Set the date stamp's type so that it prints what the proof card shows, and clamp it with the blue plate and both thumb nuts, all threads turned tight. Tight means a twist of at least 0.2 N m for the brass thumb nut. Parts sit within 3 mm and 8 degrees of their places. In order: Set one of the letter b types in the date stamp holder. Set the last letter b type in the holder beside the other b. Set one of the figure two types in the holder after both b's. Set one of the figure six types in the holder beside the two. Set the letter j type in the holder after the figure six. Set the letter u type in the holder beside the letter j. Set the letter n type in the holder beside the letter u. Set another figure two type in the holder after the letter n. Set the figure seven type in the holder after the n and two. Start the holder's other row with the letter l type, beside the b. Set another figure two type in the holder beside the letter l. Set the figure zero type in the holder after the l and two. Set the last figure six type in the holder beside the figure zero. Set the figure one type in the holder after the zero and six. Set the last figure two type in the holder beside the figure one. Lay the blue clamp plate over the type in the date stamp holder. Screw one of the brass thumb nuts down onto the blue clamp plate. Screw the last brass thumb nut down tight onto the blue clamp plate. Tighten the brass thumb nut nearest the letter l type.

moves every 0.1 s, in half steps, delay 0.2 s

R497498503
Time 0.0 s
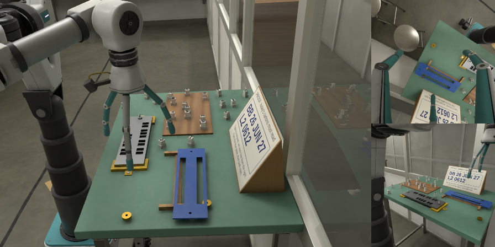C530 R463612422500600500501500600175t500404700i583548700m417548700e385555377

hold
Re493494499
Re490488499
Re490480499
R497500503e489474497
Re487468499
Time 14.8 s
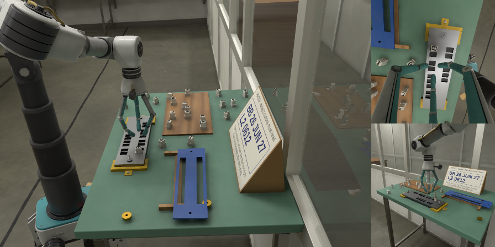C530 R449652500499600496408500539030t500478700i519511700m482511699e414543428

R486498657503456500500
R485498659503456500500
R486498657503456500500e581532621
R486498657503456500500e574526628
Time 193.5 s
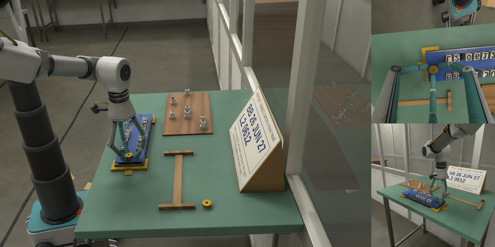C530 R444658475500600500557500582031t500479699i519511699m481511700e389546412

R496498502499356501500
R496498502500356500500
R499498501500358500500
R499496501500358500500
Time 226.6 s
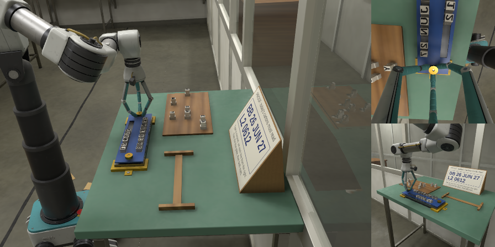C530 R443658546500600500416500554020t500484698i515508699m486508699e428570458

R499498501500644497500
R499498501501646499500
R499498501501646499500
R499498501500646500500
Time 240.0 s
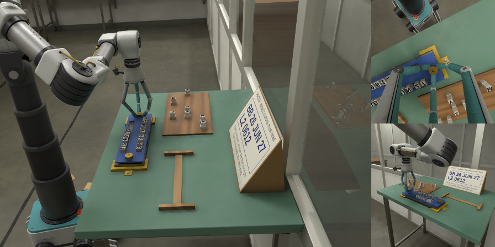C530 R443659546500600500581500559019t500485699i515506699m486509699e419586458

R500498500499550499500
R500498500499544499500i478498493m516482492
R500498500500536500500
R500498500500526500500
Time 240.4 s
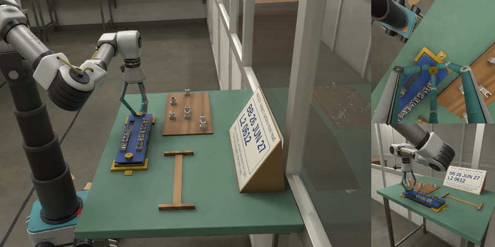C530 R443659546500600500599500515019t500485699i515506698m486509699e416590459

R500498500500518500500i477499493m515481492
R500498500499512499500
R500498500499510499500
R500498500500510500500
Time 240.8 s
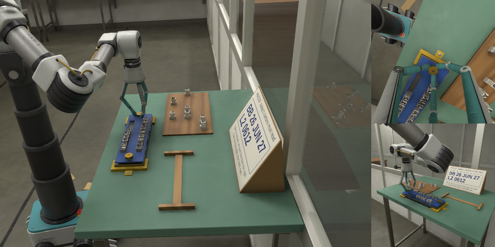C530 R443659546500600500600500499019t500485699i514506698m486509699e414592460

R500498500500508500500i476500493m515480492
R500498500500508500500
R500498500499508499500
R499498499499510499500e500496494
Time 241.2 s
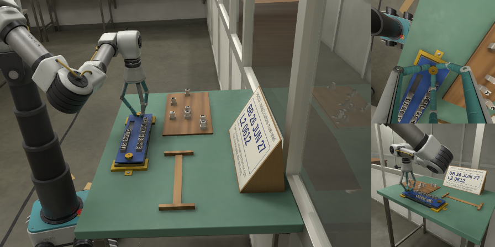C530 R443659546500600500600500494019t500485699i514506699m486509699e414592460

R499498499501510499500
R499498499500510500500
R499498499500508500500
R500498500500508500500i476501492m515480492
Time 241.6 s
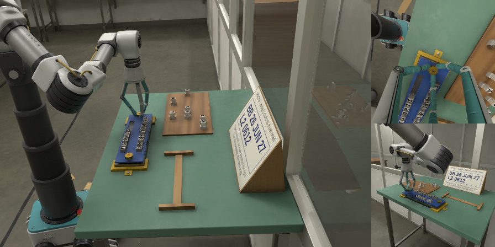C530 R443659546500600500599500489019t500485699i514506699m486509699e414592460

R500498500500508500500
R499498499499510499500
R499498499499510499500
R499498499500508500500m514479491
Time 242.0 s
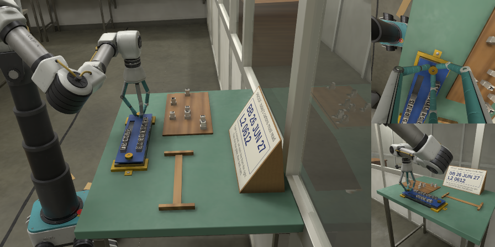C530 R443659546500600500599500484019t500485699i514507699m486509699e414593460

R499498499500508500500
R499498499500508500500
R499498499499510499500
R499498499499510499500
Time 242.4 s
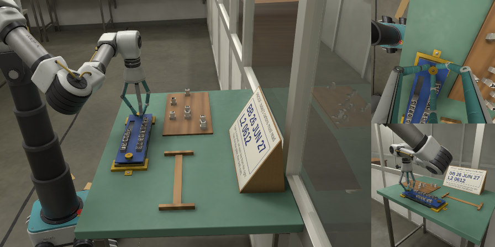C530 R443659546500600500598500478019t500485699i514506699m486509699e413593460

R499498499500510500500
R499498501500498500500
R499498501500494500500
hold
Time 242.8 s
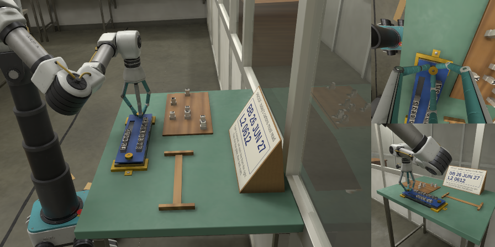C530 R443659546500600500596500473019t500485699i514506699m485509699e413594460

hold
hold
R497498500500508500500i477502493m515478491
R497498500500516500500
R497498500500522500500
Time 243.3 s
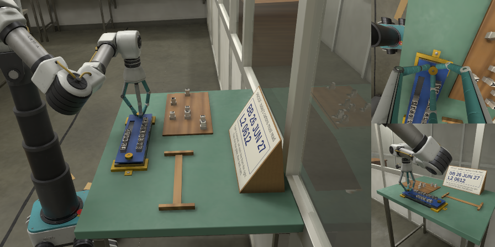C530 R443659546500600500597500477019t500485699i513506698m485508699e413594460

R497498500500524500500
hold
hold
hold
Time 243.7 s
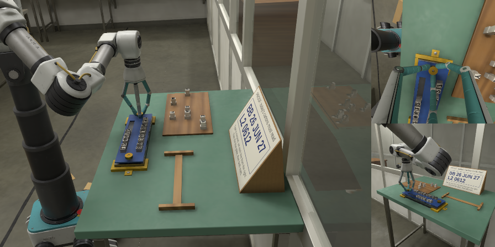C530 R443659546500600500594500467019t500485699i514506698m485509699e412595461

hold
Rt500507498i489500497m508489496
Rt500501500i500500501m500500501
R499496501t500499500i501501500m499500500
Rt500498500m498500500
Ri500503499m497500499
Rt500498500i501503500m497501500
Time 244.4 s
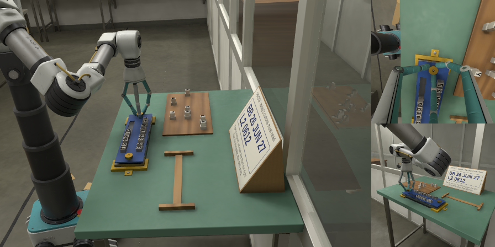C530 R443659546500600500593500463023t500483699i517505699m484511700e412595461

Rt500497500i502503500
Rt500498500i502501500m499500500
Rt500498500i501502500
Rt500498500
R496488502i500502500
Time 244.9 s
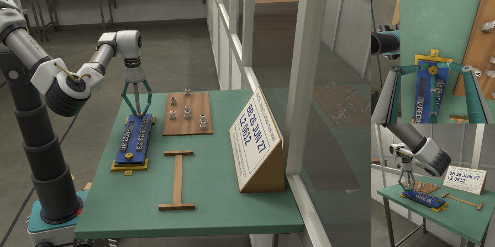C530 R443659546500600500593500463029t500480699i519508699m481511699e412595461

R496468502
R498456490t500498500i502502500m498501500
R499462472500496500500
R497476442500490500500
R497488410500482500500
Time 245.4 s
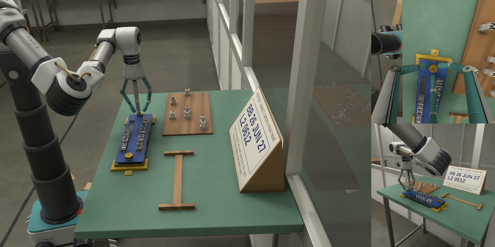C530 R443655546500600500593500463032t500478699i519511699m481511699e412594461

R497494381500478500500e463440388
R496496361500474500500e451424374
R496498353500472500500e441410373
R497498349500470500500
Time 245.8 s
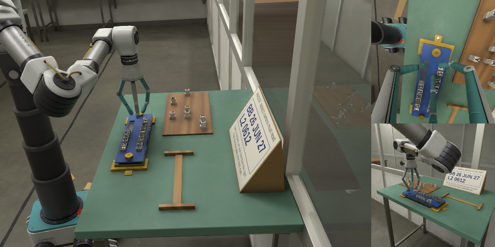C530 R443652532500600500596500472035t500476699i521512699m480512699e409588447

R496498347499470501500
R496496347497470500500
R496496356499472499500
R496498370500474500500
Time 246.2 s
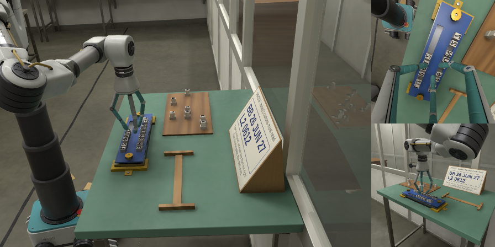C530 R443652505500600500599500489035t500476699i521512699m479512699e398571425

R497500395500480500500
R499506425500486500500
R497508456500490500500
R497504480
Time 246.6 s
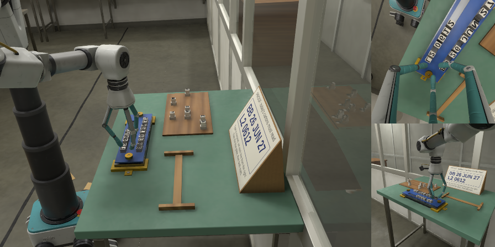C530 R443652483501600500600499504035t500476699i521512699m479512699e387553413

R497500494
hold
hold
hold
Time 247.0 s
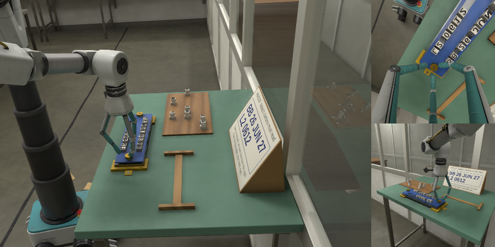C530 R443654475500600501600500510035t500476699i521512699m479512699e385549411

hold
hold
R497498503
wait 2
R497510503
R499522504
R499526504
R499518501t500502500i499500500m502499500
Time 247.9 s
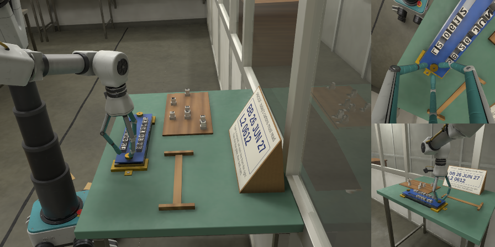C530 R443654475500600500600500510035t500476699i521512699m479512699e385549411

R499510501t500508500i494497500m506496500
Rt500501500i498499500m502499500
R497502503t500506498i491495498m509495498
Rt500511496i485492495m515491494
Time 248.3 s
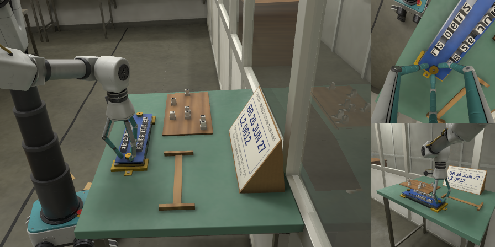C530 R443658475500600500600500510027t500481699i517510699m483510699e385552412

Rt500515495i481489493m520489492
hold
Rt500505499i489493496m513495496
R497496503499502501500t500507498i486491494m516493494
R497496503499520501500t500509497i484490493m518492493
R497498503500538500500t500510497i482489493m519491493
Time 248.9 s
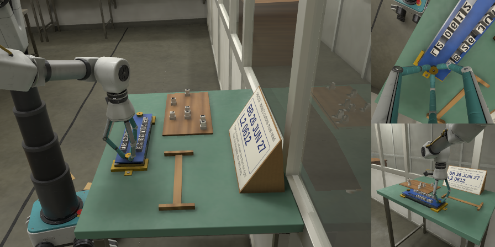C530 R443659475500600500600500510020t500486697i515509698m484508698e385552412

R496498502500548500500i483490493
R497496503499546499500i482492493
R497498503500542500500i480493493m516488493
R499498504500538500500i479494493
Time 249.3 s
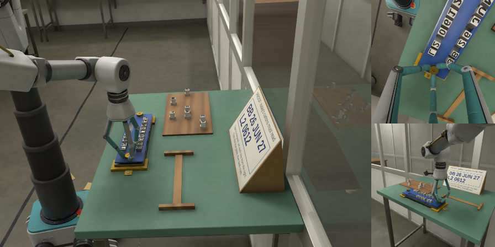C530 R443659475500600500600500492020t500486697i516507698m486510698e385553412

R497496503500532500500i479496493m514485494
R497496503499526499500
R497496500499524499500t500508497i482500495m512484494
R497498500500522500500t500510497i480500494m514482493
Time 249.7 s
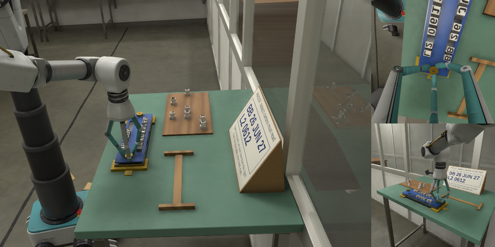C530 R443659475500600500595500469019t500486697i515505698m487511698e385553412

R497498500500522500500i479501494m514481493
R497498500500522500500m513480493
R497496500500522500500i478503494m513479492
R497498500500522500500
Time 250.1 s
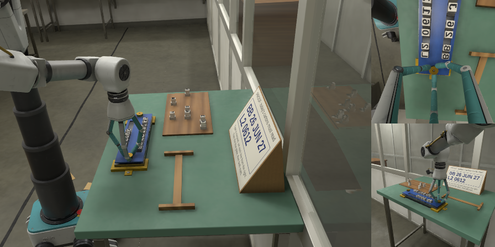C530 R443659476500600500590500456019t500487697i515504698m487512699e385554412

R496498499500518500500i478505494m512478493
R496498499500514500500
R496498499500510500500i478506494m511477493
R496498499500510500500
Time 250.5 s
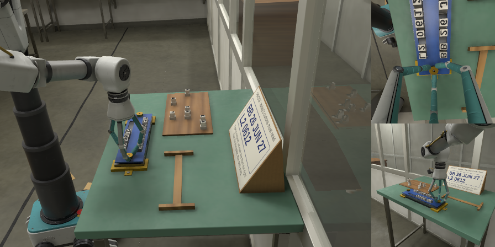C530 R443659476500600500584500446018t500487697i515504698m486512699e385554412

R496498499500508500500
R496498499500508500500
R496498499500508500500
R496498499500508500500m513478492
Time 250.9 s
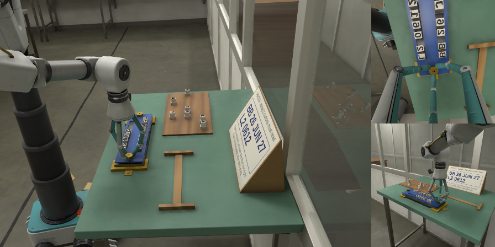C530 R443659476500600500581500441019t500487697i515505698m485510699e385554412

R496498499497510500500
R496498499497510500500
R496498499500508500500
R496498499500508500500
